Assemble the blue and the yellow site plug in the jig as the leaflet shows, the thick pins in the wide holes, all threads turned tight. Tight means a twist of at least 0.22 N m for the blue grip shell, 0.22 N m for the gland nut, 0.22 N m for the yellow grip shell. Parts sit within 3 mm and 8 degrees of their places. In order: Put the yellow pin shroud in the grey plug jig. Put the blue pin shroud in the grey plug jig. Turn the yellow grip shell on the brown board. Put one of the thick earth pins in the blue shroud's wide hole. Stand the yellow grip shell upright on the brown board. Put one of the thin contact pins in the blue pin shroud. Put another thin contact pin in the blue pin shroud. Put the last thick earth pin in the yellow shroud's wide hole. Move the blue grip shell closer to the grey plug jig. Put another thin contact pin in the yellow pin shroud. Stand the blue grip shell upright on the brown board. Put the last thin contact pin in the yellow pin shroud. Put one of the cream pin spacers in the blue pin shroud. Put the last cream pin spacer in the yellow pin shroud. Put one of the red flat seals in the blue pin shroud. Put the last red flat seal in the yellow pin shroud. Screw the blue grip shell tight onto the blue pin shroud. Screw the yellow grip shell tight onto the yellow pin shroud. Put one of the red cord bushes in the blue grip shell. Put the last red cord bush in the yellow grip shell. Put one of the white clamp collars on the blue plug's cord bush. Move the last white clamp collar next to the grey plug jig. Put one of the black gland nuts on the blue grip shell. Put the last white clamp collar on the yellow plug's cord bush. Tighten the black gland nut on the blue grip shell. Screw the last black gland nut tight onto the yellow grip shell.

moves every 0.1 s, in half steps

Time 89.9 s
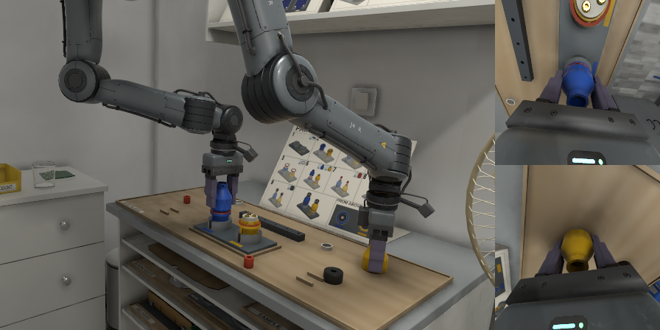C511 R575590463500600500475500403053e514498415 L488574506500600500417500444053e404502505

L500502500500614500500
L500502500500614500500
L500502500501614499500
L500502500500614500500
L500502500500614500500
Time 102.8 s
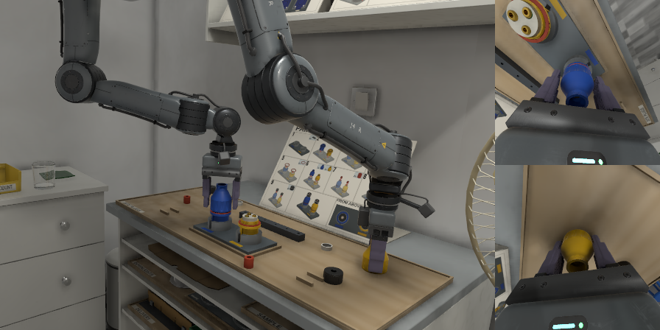C511 R575590463500600500475500403053e513498415 L488575506500600499400500498063e400502509

L500500500501390501500
L501500501500388500500
L500500500500388500500e519498473
L500500500501390501500
L501500501501390501500
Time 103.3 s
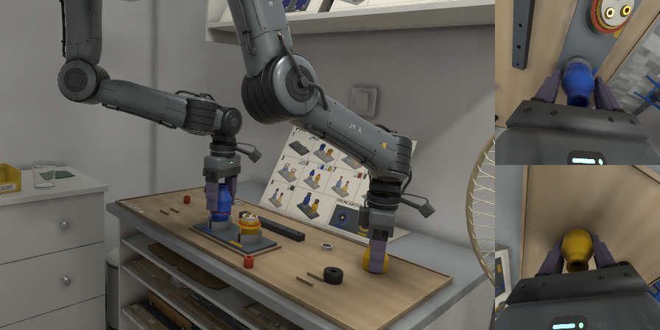C511 R575590463500600500475500403053e513498415 L488575507500600500454500411063e406502501

L501500499500396500460
L499500499500436500460
L497500500501478501460
hold
L501500501500502500460
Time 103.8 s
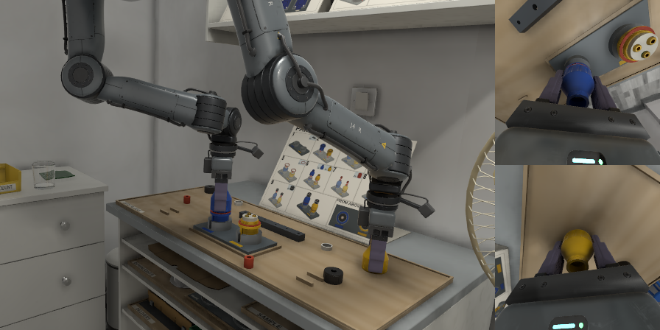C511 R576590463500600500475500403053e513498415 L488575506500600500503500400053e410500493

L501500501500502500490
L501500501501502499490
L501500501501500499490
L501500501500500500500
hold
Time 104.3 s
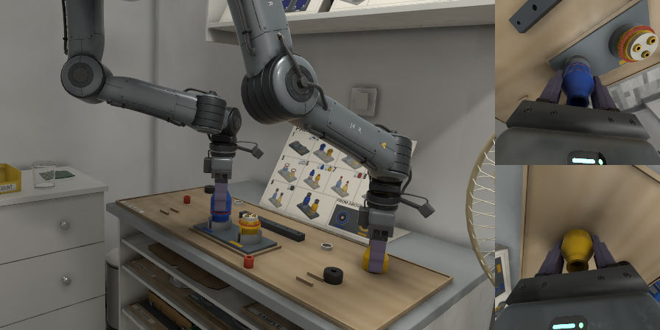C511 R575590463500600500475500403053e513498415 L488575506500600500502500400053e410500494

hold
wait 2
L501500501501546499500e483506531
L501500501501594499500
L501500501500610500500
L501500501500610500500
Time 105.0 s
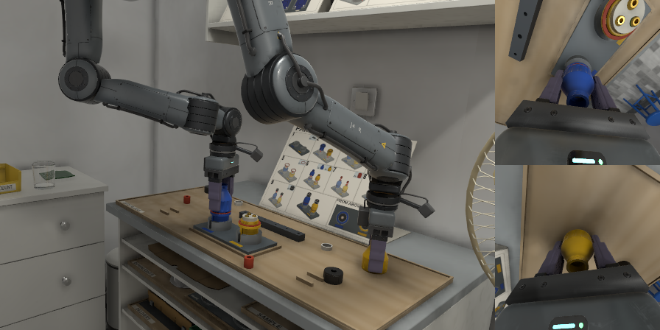C511 R575590463500600500475500403053e513498415 L488575506500600500449500414053e406502501

L501500501501610499500
L500500500503612500500
L500500500503612500500
L500500500500610500500
L500500500500610500500
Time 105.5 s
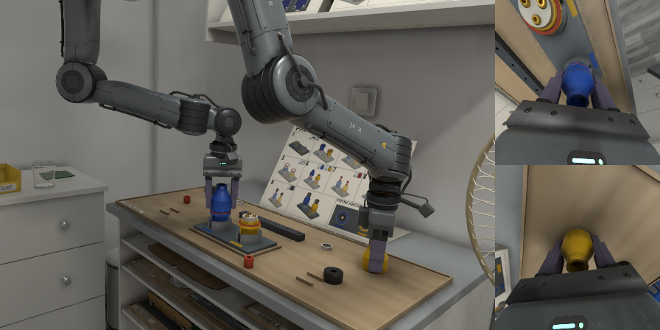C511 R575590463500600500475500403053e513498415 L488575506500600500400500501053e401502509

L500500500500612500500
L500500500500612500500
L500500500500608500500
L500500500501608499500
L500500500501610499500
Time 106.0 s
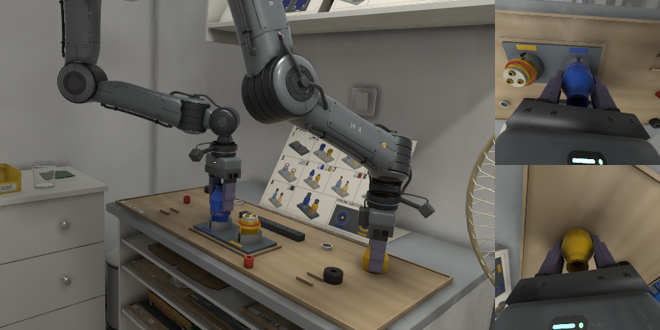C511 R576590463500600500475500403053e513498415 L488575506500600500451500587053e400502514

L499500501500610500500
L499500501500608500500
L499500501501608501500
L501502501501608501500e527498530
L501500501500608500500
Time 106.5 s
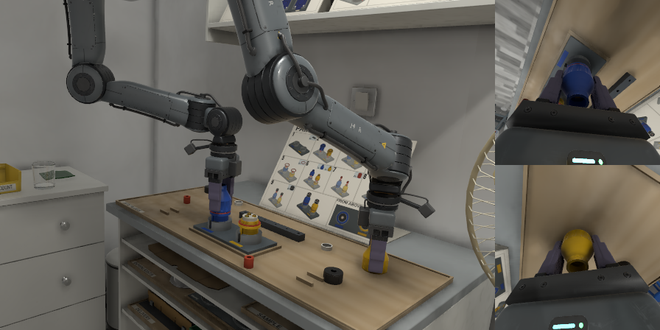C511 R575590463500600500475500403053e514498415 L488576506500600500551500586053e403502520

L500500503500608500500
L499500501500610500500
L500502500500610500500
L501502501503608500500
L501500501501608499500
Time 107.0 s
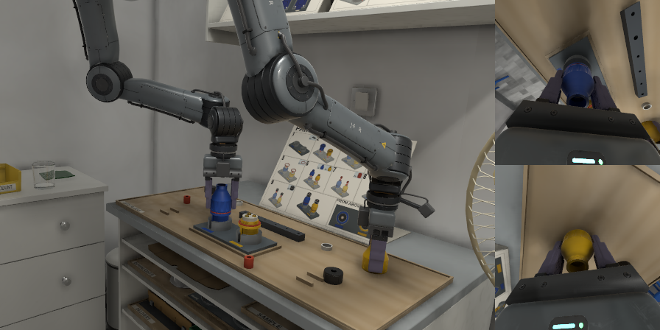C511 R575590463500600500475500403053e514498415 L488576506500600500600500498053e412500530

L501500501500608500500
L501500501500608500500
L501500501501608499500
L501500501501610499500
L501500501501610499500
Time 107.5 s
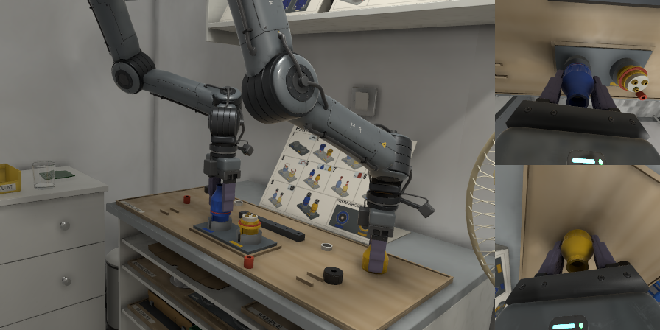C511 R575590463500600500475500403053e514498415 L488576506500600500548500413053e424493545

L501500501500602500500e534474534
L501500501500562500500
hold
hold
hold
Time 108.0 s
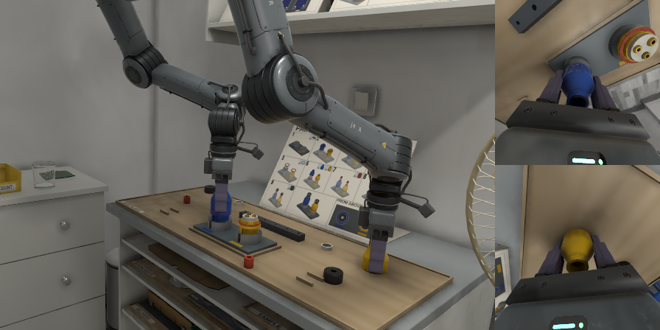C511 R576590463500600500475500403053e514498415 L488576506500600499503499400052e428490550

L500500500501502499510
hold
hold
hold
L500500500500502500500
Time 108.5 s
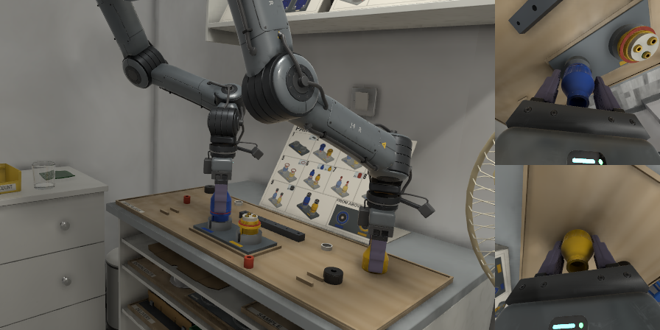C511 R575590463500600500475500403053e514498415 L488576506500600500502500400063e428490550

hold
L500500500500474500500
L500500500500428500500
R497492500500498500500 L499500499500398500500
R496480501500496500500 L500500500500388500500
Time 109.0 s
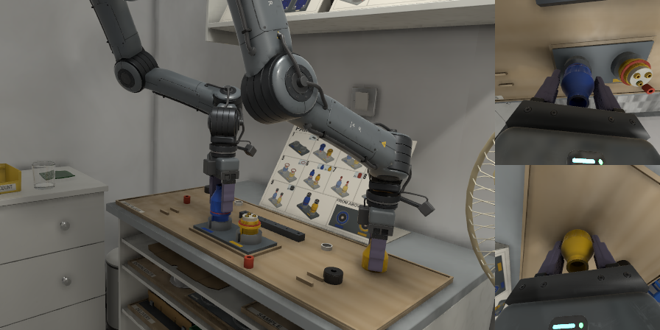C511 R575589463500600500476500403053e513498415 L488576506500600500556500417063e424493546

R477474508500486500500 L500500500500386500500e458530449
R450472518500468500500 L500502500500386500500
R426472525500452500500 L499502499500386500500
R416472529500444500500 L500500500500386500500
R415474530500442500500 L500498500500386500500
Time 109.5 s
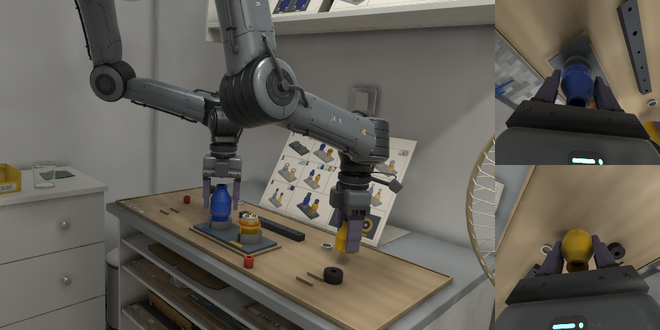C511 R559581469501600500514500401053e505500410 L488576506500600499599500512063e413500531

R412474530499440501500e466504488 L500500500500386500500
R411474529500440503500e466504494 L500500500501388499500
R412474530501442501500e470504495 L501500501503388500500
R413474529500442500500 L501492501500412500500
R413472529499440501500 L501476499500460500500
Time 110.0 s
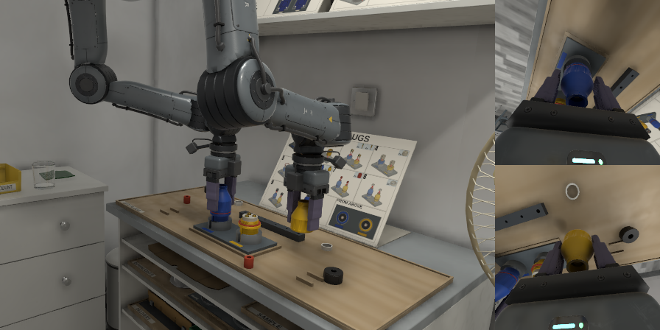C511 R534573477500600500566500424053e497500407 L488575506500600499549501587063e404502520

R412474533499440501500e464506515 L500454500501492499500
R412476533500442500500e449504514 L500428500
R412480527499444501500e449504508 L497414506500498500472
R419486526499446501500e465500504 L493412515500490500500
R436490523500456500500e483500503 L481432541501476501500
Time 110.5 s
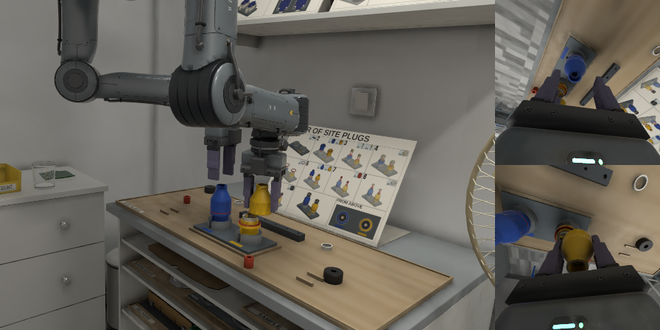C511 R511568484500600500595500469053e486501409 L487554509501600500543500590058e400502505

R457494517501470501500e493502501 L467466569501460501500
R477498508501484501500e494500500 L458490586500450500500
R490500504 L457498590500446500500
L457500590501446501500
L457500590501446501500
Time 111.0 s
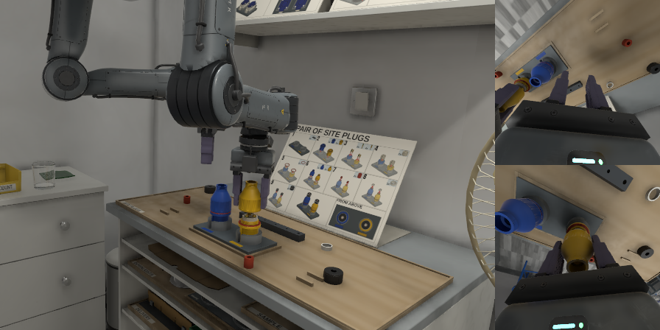C511 R506567486500600500598500479053e486501409 L475552533500600500495500600035e394501499

L457502590500446500500
L458504589501446499500
L459516584503448500500
L462536579501454501500
L470558566500460500500
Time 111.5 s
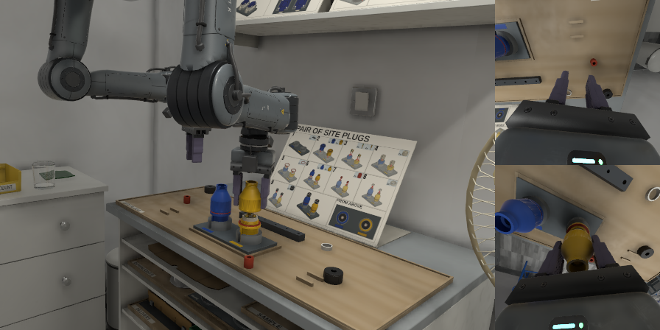C511 R506567486500600500598500479053e486501409 L464557555500600499449501586035e394501499

L477576551500470500500
L480586539503476500500
L483586534503480500500
L487572527500484500500
L494550517500490500500
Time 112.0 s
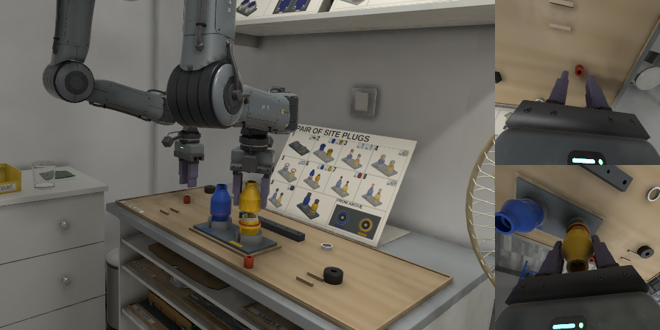C511 R506567486500600500598500479053e486501409 L459579565500600499433500574035e393502508

L497528508501494499500
hold
hold
L500500500
hold
R500506500 L500504500
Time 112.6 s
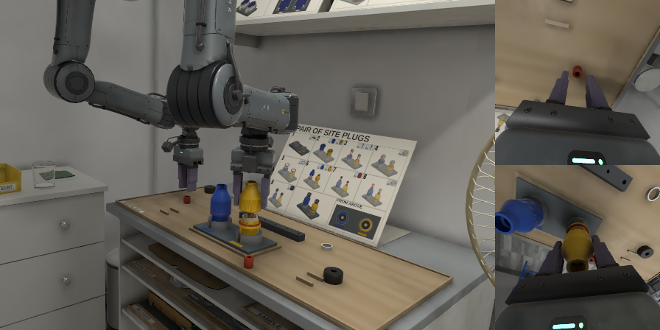C511 R506567486500600500598500479053e486501409 L458581566500600500431500573035e392502510

R500516500 L500514500
R500522500 L501524499
R500524500 L501530499
R500522500 L500526500
R501518499500500500500 L500518500
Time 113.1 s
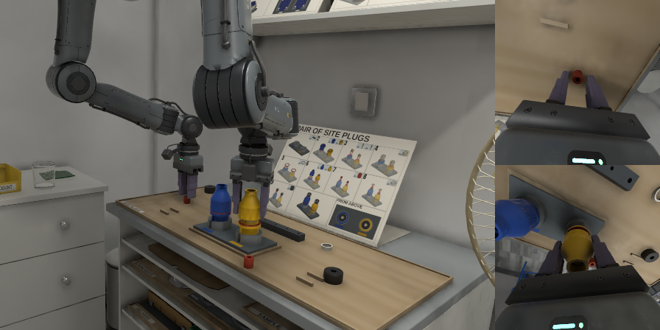C511 R506573486500600500598500479053e496500406 L458587566500600500431500573035e393502512

R500510500 L500512500
R500504500
L499500501
hold
L500500500500500500465
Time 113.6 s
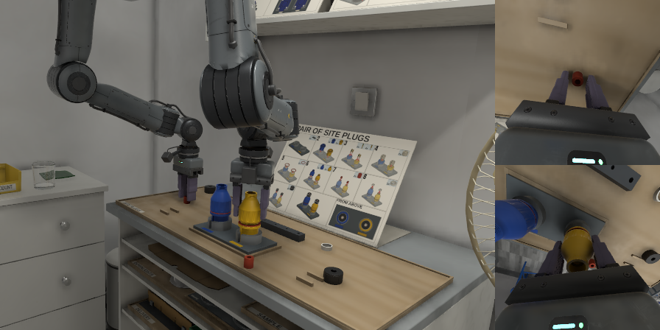C511 R507574486500600500598500479053e497500406 L458589566500600500431500573035e393502513

L500500500
hold
hold
hold
hold
hold
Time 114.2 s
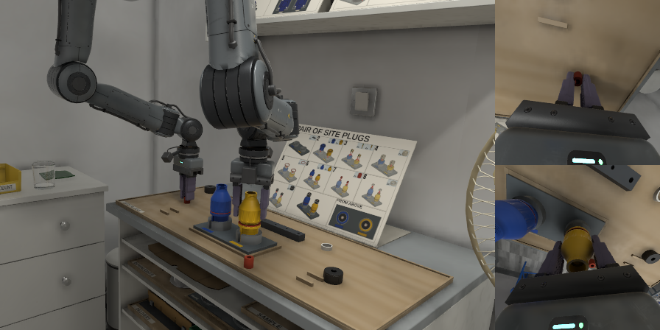C511 R507574486500600500598500479053e497500406 L458589566500600500431500573017e393502513

hold
R500504500500548500500
R499504501500596500500
R499504501500612500500
R499504501500612500500
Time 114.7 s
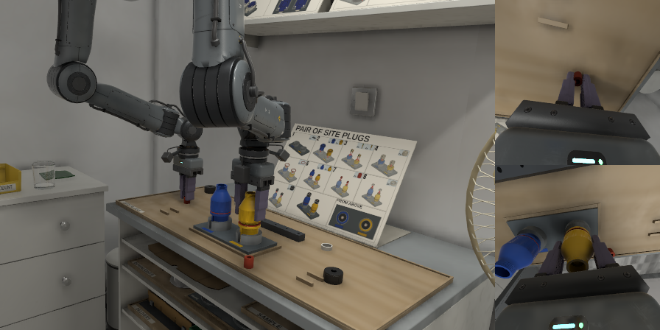C511 R506574486500600500564500423053e491500404 L458589565500600500431500573016e393502513

R499504501500614500500
R499504501500614500500
R499504501500616500500
R500504500501616499500
R500504500501614499500
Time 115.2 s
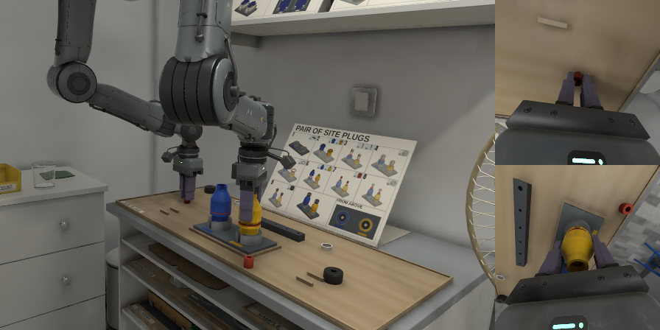C511 R507574486500600500462500408053e484500401 L458589565500600500431500573016e393502513

R500504500501614501500
R499504501500614500500
R499504501500614500500
R500504500501614501500
R499504501500614500500e477502517
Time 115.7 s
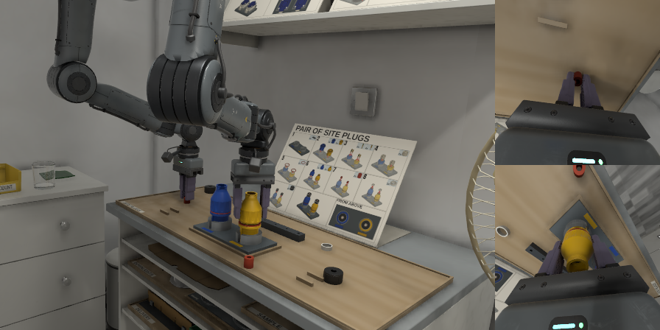C511 R507574486500600500401500489053e479500402 L458589566500600500431500573016e393502513

R497504500500614500500
R499504499500614500500
R500504500501614501500
R500504500500614500500
R499504501500614500500
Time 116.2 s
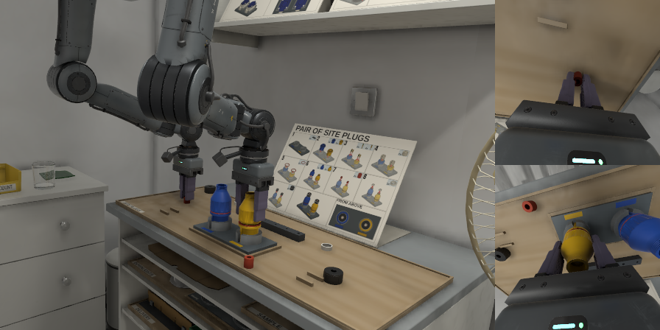C511 R507574486500600500443500582053e475500409 L458589566500600500431500573016e393502513

R500504500500614500500
R500504500500616500500e450496555
R500504500500614500500
R497504500500614500500e449488550
R499504499500614500500e470492524
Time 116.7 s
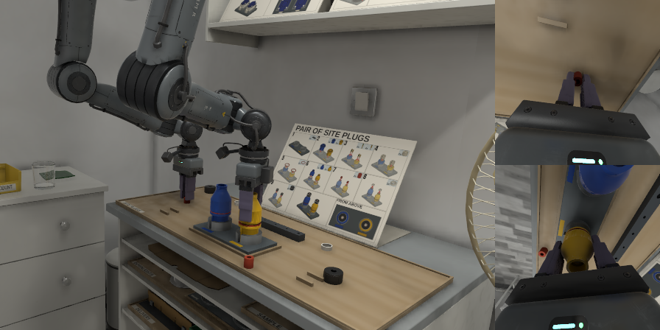C511 R507574486500600500546500589053e464499421 L458589566500600500431500573016e393502513

R499504499500614500500e489498506
R499504499500614500500e494500500
R497504500500614500500e494498503
R497504500500614500500e497498500
R497504500500614500500e500500497
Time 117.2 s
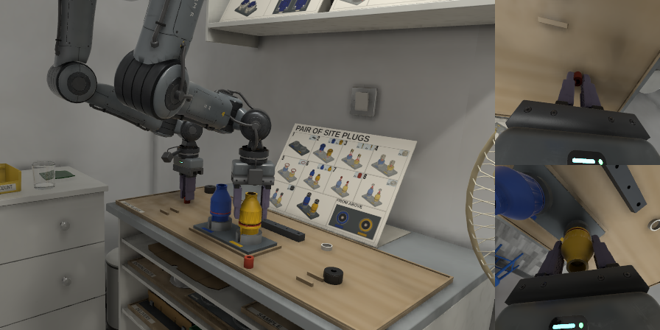C511 R507574486500600500600500502053e463499422 L458589566500600500431500573016e393502513

R497504500500606500510e494498503
R497504500500568500500
hold
hold
hold
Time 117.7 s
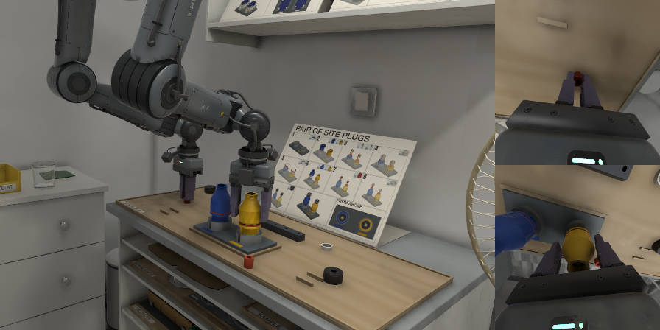C511 R506575486500600500593500463063e461498423 L458589566500600500431500573016e393502513

hold
R501500499500494500500e510502490
R500500500500454500500e530508468
R501498501500410500500
R501500499500390500500
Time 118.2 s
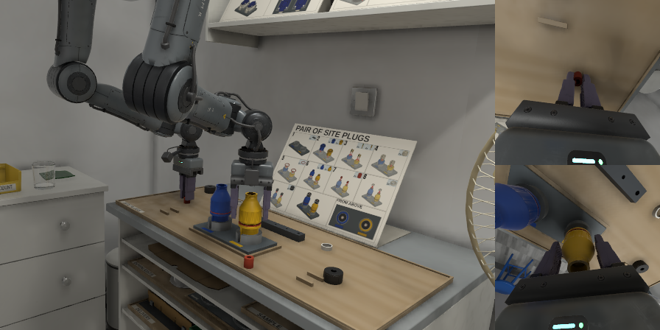C511 R507575486500600500600500508063e467500417 L458589566500600500431500573016e393502513

R501500499501386501500
R499500501501388501500
R499500501500388500500
R500498500500388500500
R500498500501388501500
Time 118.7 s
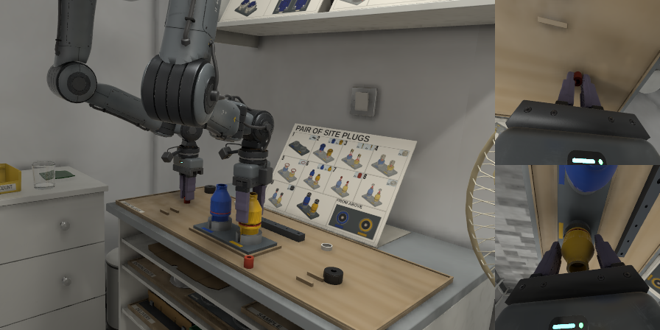C511 R507575486501600500540500592063e476500406 L458589566500600500431500573016e393502513

R500500500501390501500
R499500501500390500500
R500500500500388500500
R500500500499388501500
R500500500499388501500
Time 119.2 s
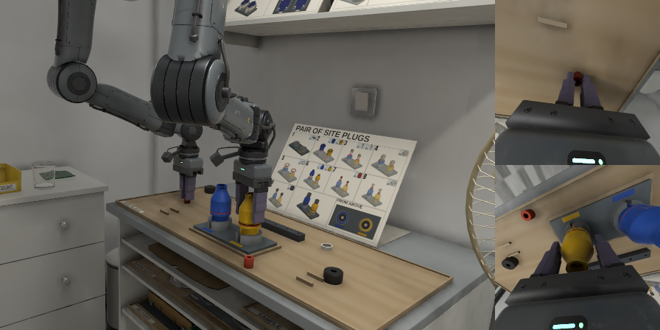C511 R506575486501600499438501579063e481500402 L458589566500600500431500573016e393502513

R500500500501388501500
R500500500501388501500
R499500501500390500500
R501500501500390500500
R500502500500388500500
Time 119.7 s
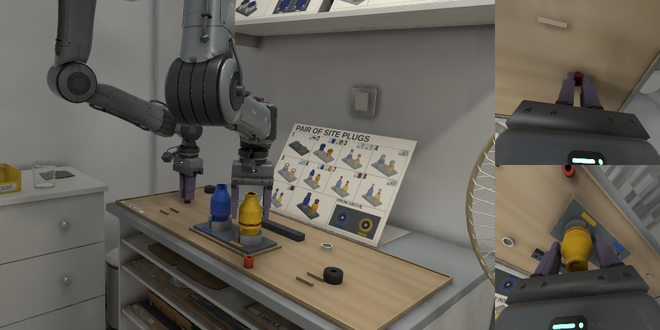C511 R507575486501600500401501483063e486500401 L458589566500600500431500573016e393502513

R499502499499388501500
R500500500499388501500e537504517
R500498503500388500500
R500500500500390500500
R499500499499390501500
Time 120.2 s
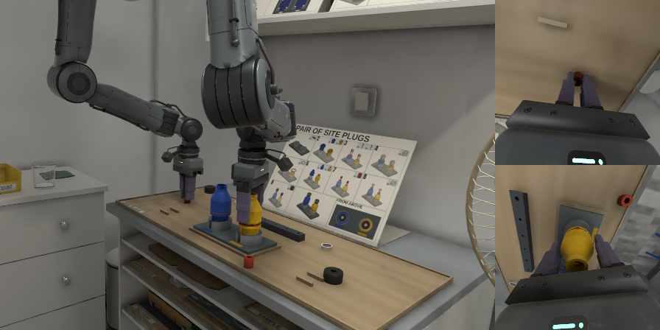C511 R506575486501600500468501405063e498500405 L458589566500600500431500573016e393502513

R500500500499388501500
R501500501499388501500
R501500501499388501500
R500502500500390500500e571480518
R499502499501390501500
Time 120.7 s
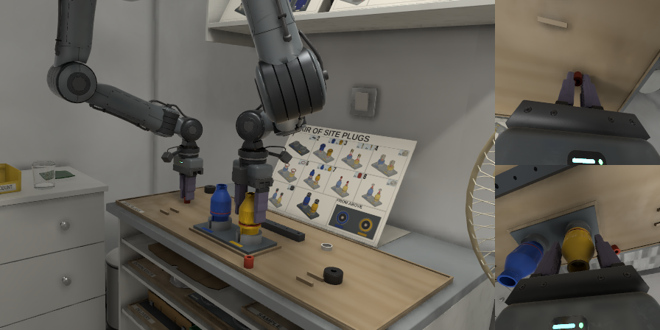C511 R506575486501600500568500427063e517496411 L458589566500600500431500573016e393502513

R499500499500388503500
R501498501499396501460
R501500501500436500460
R499500499500478500460
hold
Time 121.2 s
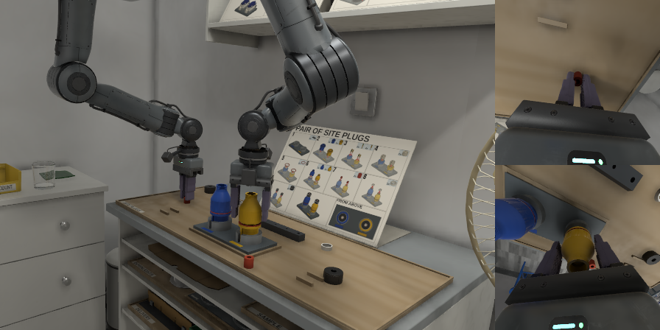C511 R506575486500600500598500480055e529491415 L458589566500600500431500573016e393502513

R500500503500502500460
R499500501500502500490
R499500501501500501490e493502496
R499500501501500501490
hold
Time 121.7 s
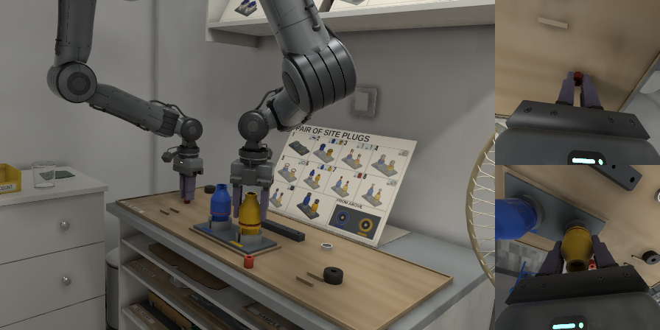C511 R507575486500600500598500479053e528492414 L458589565500600500431500573016e393502513

hold
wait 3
R499500501500548500500
R499500501500596500500
R499500501501612499500e441524477
R499500501501614499500
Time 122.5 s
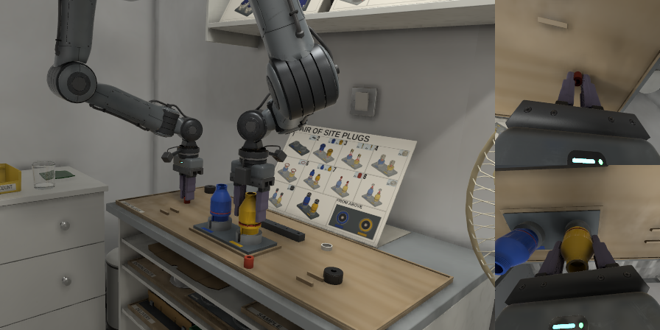C511 R506575486500600500571500430053e520495411 L458589566500600500431500573016e393502513

R500500503501614501500
R500500503501614501500e422518481
R499500501500614500500
R500500500500614500500
R500500500500612500500
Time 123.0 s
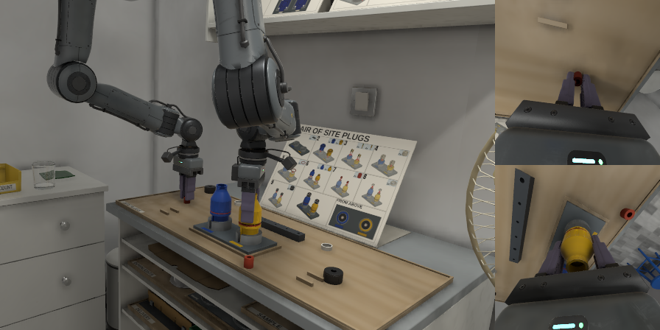C511 R506575486500600500472500404053e500500406 L458589566500600500431500573016e393502513

R500500500500612500500
R500500500500614500500
R500500500500614500500
R499500499500614500500
R499500499500614500500
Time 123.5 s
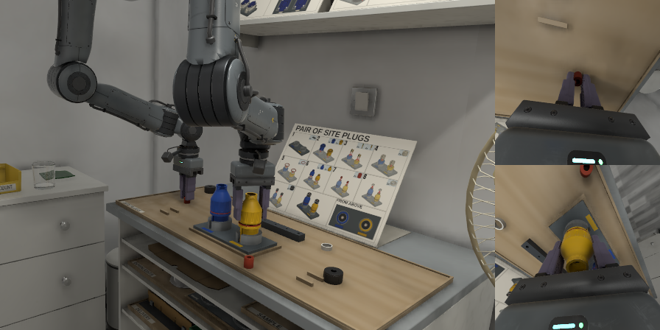C511 R507575486500600500402500479053e488500402 L458589566500600500431500573016e393502513

R499500499500612500500
R497500500499612501500
R497500500499614501500
R497500500500614500500
R497500500501612501500
